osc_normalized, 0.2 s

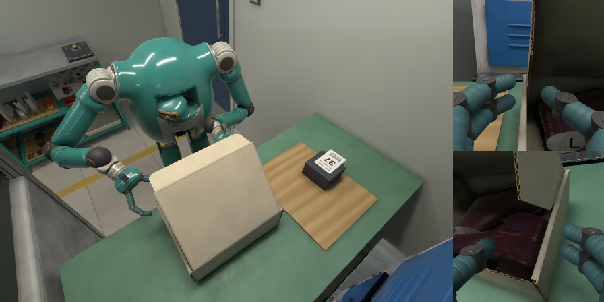R 462 -192 159, 72 52 -45, 49 -85 -19, 67, tips 0 -43 146, 12 41 147, -12 41 147. L 411 144 163, 99 14 6, 15 -99 -1, 25, tips 0 22 145, 12 -21 147, -12 -21 147. Base. Camera 886 -110 808, -61 25 -75, 41 91 -3

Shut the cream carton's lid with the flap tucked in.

[-0.064, -0.007, 0.055, -0.056, 0.052, 0.029, -0.12, 0.000, 0.000, 0.000, 0.000, 0.000, 0.000, 0.000, 0.000, 0.000, -0.050, 0.062, 0.050, 0.235, -0.052, -0.043, 0.60, 0.000, 0.000, 0.000, 0.000, 0.000, 0.000, 0.000, 0.000, 0.000, 0.000, 0.000, 0.000]
